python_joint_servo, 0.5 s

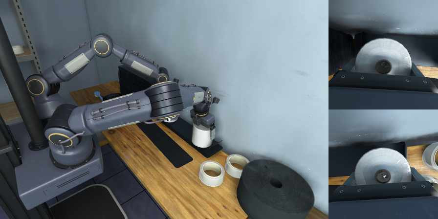R joints 39 56 46 77 -69 57 26, 612 -326 96, 25 0 -97, -2 -100 0, 103. L joints -35 70 -16 61 -13 47 34, 616 -62 97, 25 0 -97, -2 -100 0, 102. Torso joints 502. Camera -8 -796 669, 53 67 -51, 78 -62 1
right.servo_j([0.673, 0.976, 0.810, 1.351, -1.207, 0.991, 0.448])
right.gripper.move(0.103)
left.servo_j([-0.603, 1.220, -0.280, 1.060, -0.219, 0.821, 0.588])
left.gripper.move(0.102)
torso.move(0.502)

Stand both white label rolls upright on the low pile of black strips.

right.servo_j([0.688, 1.027, 0.806, 1.253, -1.202, 0.989, 0.361])
right.gripper.move(0.089)
left.servo_j([-0.544, 1.247, -0.275, 1.023, -0.221, 0.804, 0.543])
left.gripper.move(0.089)
